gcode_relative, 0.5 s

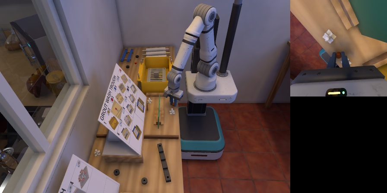R 286 -237 17, -1 1 -100, -49 -87 0, 17. Base. Camera 1245 -277 964, -73 -11 -67, -8 99 -8

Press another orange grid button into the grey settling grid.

G91 G1 X-20.5 Y-14.4 Z115.1 A0.0 B0.0 C0.0 S0.0
